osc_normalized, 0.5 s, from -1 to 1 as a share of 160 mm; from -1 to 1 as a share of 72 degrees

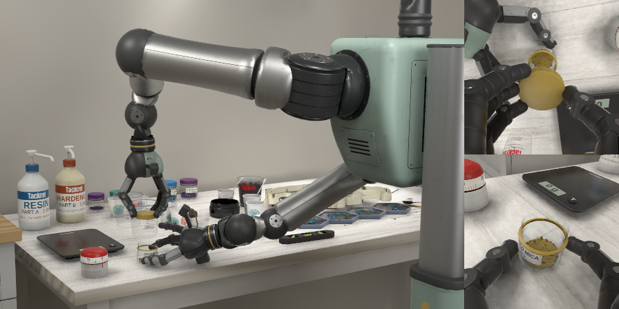R 592 312 23, 65 69 -31, 76 -62 21, 50, tips 0 -35 145, 23 102 129, 0 33 147, -23 102 129. L 598 323 131, -1 -4 -100, 23 97 -4, 45, tips 0 32 144, 23 -20 146, 0 -31 146, -23 -22 147. Camera -1008 1079 548, 84 -52 -16, -53 -85 1

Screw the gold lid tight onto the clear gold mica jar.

[0.000, 0.000, 0.000, 0.000, 0.000, 0.000, 0.51, 0.000, 0.044, -0.010, 0.000, -0.007, 0.012, 0.000, -0.068, -0.015, 0.000, -0.007, 0.012, 0.002, -0.002, -0.001, 0.000, 0.000, 0.000, 0.52, 0.000, 0.000, 0.000, 0.000, 0.000, 0.000, 0.000, 0.000, 0.000, 0.000, 0.000, 0.000]
